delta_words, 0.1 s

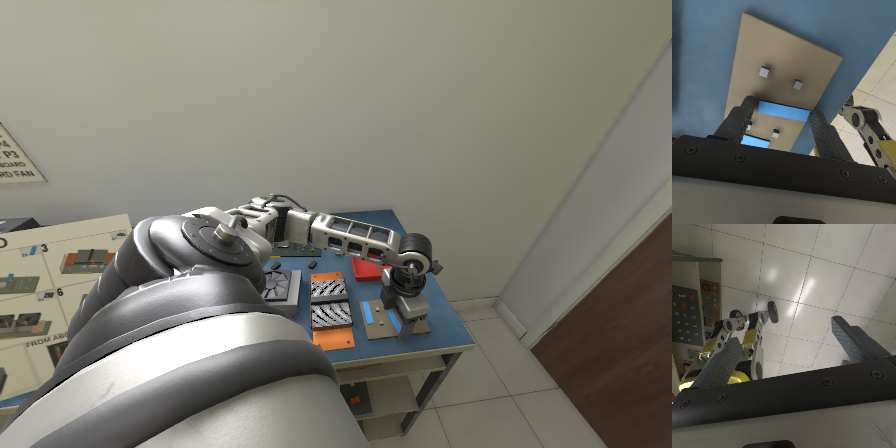R 394 220 -258, 0 100 0, 54 0 -84, 110. L 142 492 302, 0 100 0, 26 0 -97, 68. Base. Head 57 36. Camera 1362, 0 58 81, 100 0 0

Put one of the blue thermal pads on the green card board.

R right 0 L up 1 close 11 B500500500 E499500
